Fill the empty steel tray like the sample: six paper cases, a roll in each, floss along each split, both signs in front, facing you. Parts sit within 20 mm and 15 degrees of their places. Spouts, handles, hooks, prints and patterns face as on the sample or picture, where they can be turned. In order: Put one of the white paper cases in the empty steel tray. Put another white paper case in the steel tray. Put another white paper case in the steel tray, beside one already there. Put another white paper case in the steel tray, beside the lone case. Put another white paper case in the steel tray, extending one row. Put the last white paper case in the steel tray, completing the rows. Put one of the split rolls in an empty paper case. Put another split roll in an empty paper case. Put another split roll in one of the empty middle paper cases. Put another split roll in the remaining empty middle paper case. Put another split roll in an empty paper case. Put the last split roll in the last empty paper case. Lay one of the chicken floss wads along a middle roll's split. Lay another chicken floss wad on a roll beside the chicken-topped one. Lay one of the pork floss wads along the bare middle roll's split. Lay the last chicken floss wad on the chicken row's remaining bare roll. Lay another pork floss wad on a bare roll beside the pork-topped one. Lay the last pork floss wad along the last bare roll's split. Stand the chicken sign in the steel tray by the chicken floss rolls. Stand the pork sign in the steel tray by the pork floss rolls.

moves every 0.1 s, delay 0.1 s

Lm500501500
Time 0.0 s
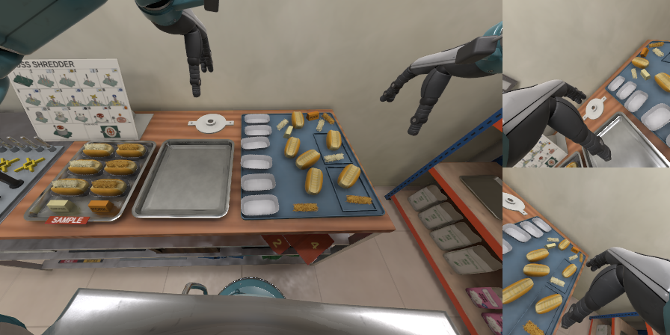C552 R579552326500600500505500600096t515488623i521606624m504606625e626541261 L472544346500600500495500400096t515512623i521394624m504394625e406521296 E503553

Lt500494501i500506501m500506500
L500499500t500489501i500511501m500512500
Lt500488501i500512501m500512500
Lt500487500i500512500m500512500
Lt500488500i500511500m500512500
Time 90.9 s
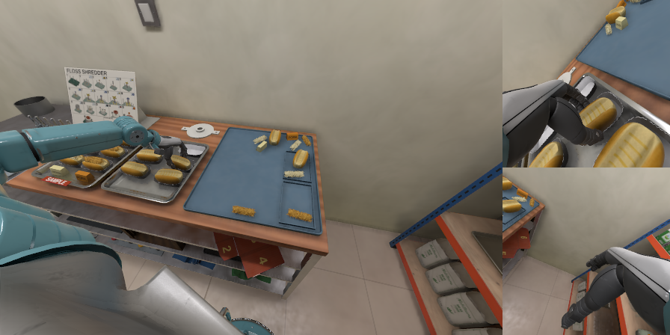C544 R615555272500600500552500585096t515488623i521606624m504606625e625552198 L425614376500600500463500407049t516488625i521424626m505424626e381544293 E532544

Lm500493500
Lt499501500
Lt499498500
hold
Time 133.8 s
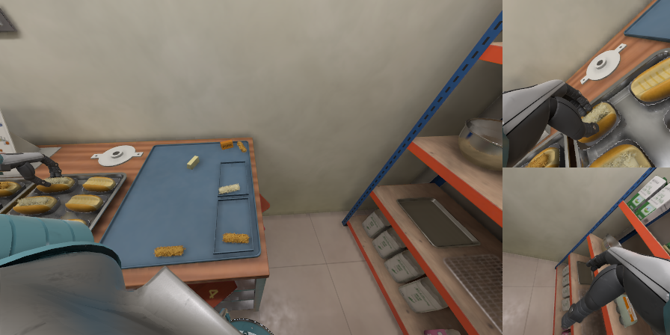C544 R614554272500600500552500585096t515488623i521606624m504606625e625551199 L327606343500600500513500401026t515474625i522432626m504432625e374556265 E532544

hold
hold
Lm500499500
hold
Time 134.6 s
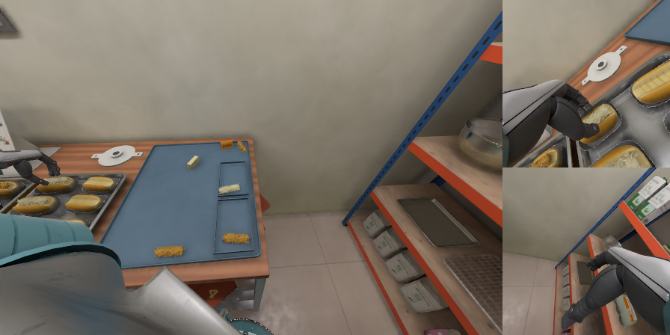C544 R614554272500600500552500585096t515488623i521606624m504606625e625551199 L328601344500600500513500401033t515477625i522429626m504429625e373554264 E532544

L536480515500508502500
L547489520500511502500
L551496521500512501500
L552500521500512501500e501503503
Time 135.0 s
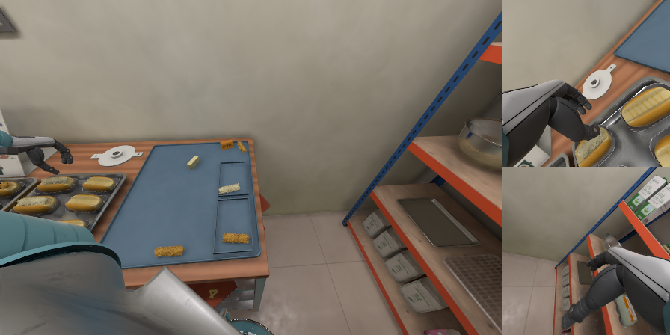C544 R614554272500600500552500585096t515488623i521606624m504606625e625551199 L343595350498600500501500400035t515478625i522428626m504428625e373552262 E532544

L552500522500512501500
L552500522500512501500
L552500521500512501500
L552500521501512501500
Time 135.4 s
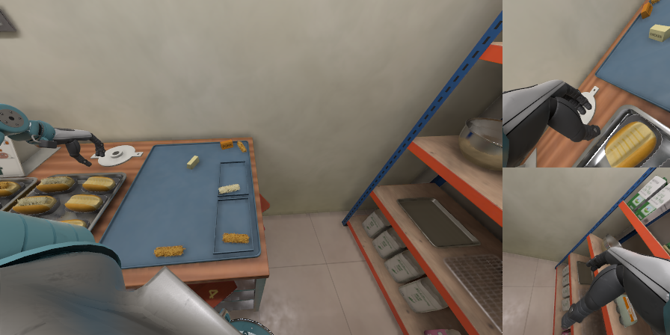C544 R614554271500600500552500585096t515488623i521606624m504606625e625551199 L365595359495600500484499401035t515478625i522428626m504428625e373552265 E532544

L552500522501512502500e503497518
L552500522501512502500e504496522
L552500522501512501500e505494524
L552500521501512501500e507494527
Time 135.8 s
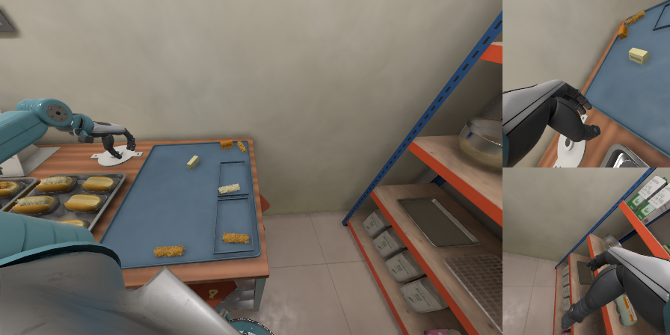C544 R614554271500600500552500585096t515488623i521606624m504606625e625551199 L387595368493600502467500406035t515478625i522428626m504428625e374550272 E532544

L552500521500512501500
L552499521501512501500
L552500521501512501500
L552500521501512501500
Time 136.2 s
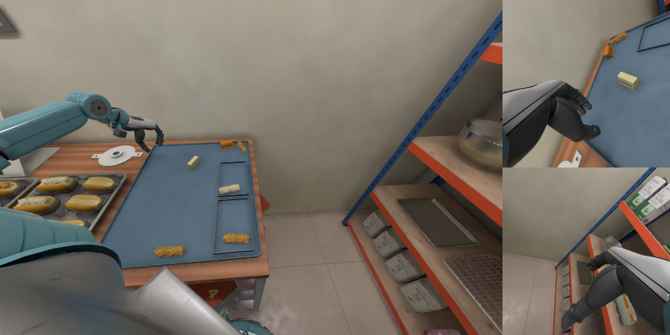C544 R614554272500600500552500585096t515488623i521606624m504606625e625551199 L409595377491600505451500413035t515478625i522428626m504428625e378546285 E532544

L552500521501512501500
L551500521502512502500
L551500521502512501500
L552500521501512501500
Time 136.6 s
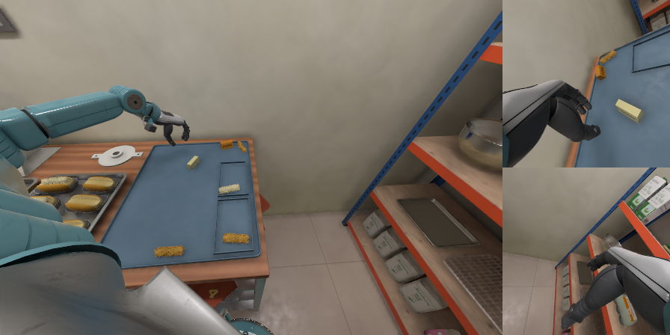C544 R614554272500600500552500585096t515488623i521606624m504606625e625551199 L430595386490599508436500423035t515478625i522428626m504428625e385541300 E532544

L552500521501512501500
L552500521502512501500e534489531
L552500521502511501500
L551499521502511501500
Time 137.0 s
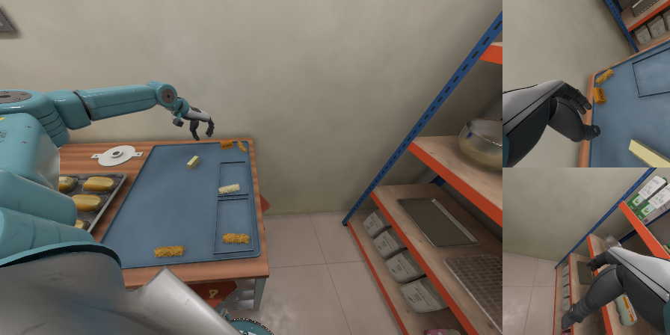C544 R614554272500600500552500585096t515488623i521606624m504606625e625551199 L452596395490599511424500435035t515478625i522428626m504428625e399537314 E532544

L551500521502512501500
L550503521502512501500
L549506520502511501500
L542510517502510500500
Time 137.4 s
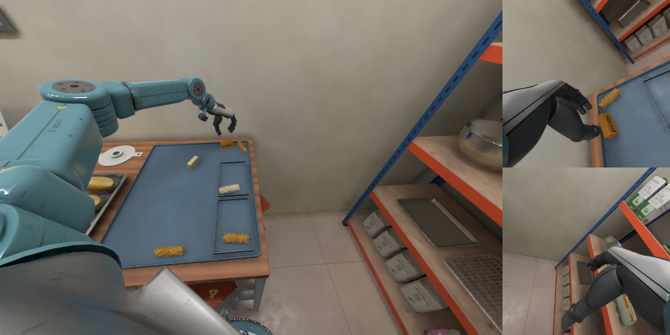C544 R614554272500600500552500585096t515488623i521606624m504606625e625551199 L474596405491598515414499449035t515478625i522428626m504428625e418536326 E532544

L533513514502508500500
L519510508
L507504503
hold
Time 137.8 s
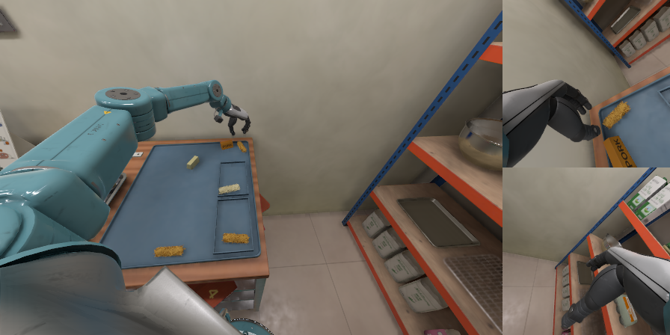C544 R614554272500600500552500585096t515488623i521606624m504606625e625551198 L486600409492598517410500457035t515478625i522428626m504428625e434541331 E532544

L499500500500500500500
hold
hold
L502506492
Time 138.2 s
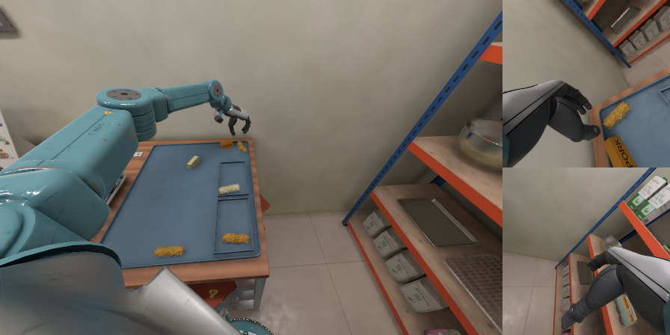C544 R614554272500600500552500585096t515488623i521606624m504606625e625551199 L486600409492598517410500457035t515478625i522428626m504428625e435542331 E532544

L504514485e487497498
L504522486
L502526491
L501526496
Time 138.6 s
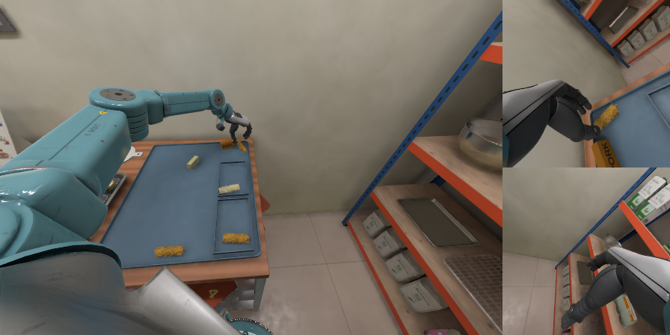C544 R614554271500600500552500585096t515488623i521606624m504606625e625551199 L487607405492598518410500457035t515478625i522428626m504428625e431541330 E532544

L500520499
L499512500
L498507500
L499506500500501500500
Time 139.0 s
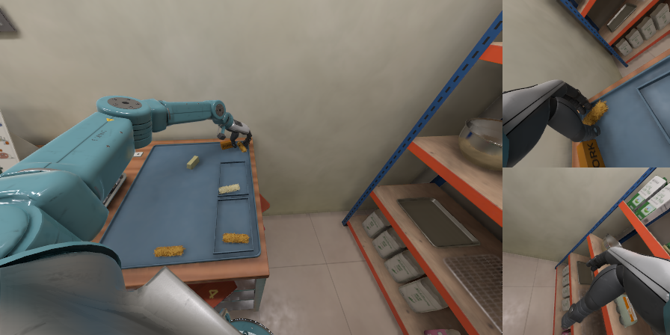C544 R614554271500600500552500585096t515488623i521606624m504606625e625551199 L487614404492598517410500457035t515478625i522428626m504428625e432546330 E532544

L499507500
hold
L500501500
hold
